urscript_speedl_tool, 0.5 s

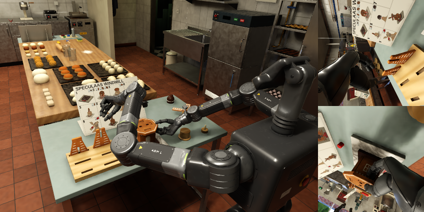R 17 693 1029, -98 -12 -14, -12 99 1, 23, tips 15 26 125, 24 64 125, 7 65 125, -10 41 61, -21 39 56. L -244 577 925, -58 73 -36, 53 1 -85, 28, tips 15 -25 125, 23 -68 126, 7 -68 126, -10 -40 66, -21 -39 59. Base. Camera 812, 2 48 88, 100 -4 0

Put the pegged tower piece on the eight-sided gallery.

speedl(in_tool([0.011, -0.019, -0.107, 0.00, -0.05, 0.01]), a=5) # right
rq_move(197) # right
set_thumb([0.000, 0.000, 0.000]) # right
set_index([0.000, 0.001, 0.002]) # right
set_middle([0.000, 0.000, 0.000]) # right
set_ring([0.000, 0.000, 0.005]) # right
set_little([-0.001, 0.000, 0.002]) # right
speedl(in_tool([0.117, -0.089, 0.048, 0.00, 0.01, 0.01]), a=5) # left
rq_move(151) # left
set_thumb([0.000, 0.000, 0.000]) # left
set_index([0.000, 0.000, 0.000]) # left
set_middle([0.000, 0.000, 0.000]) # left
set_ring([0.000, 0.000, 0.000]) # left
set_little([0.000, 0.000, 0.000]) # left
set_base([0.000, 0.000, 0.000])
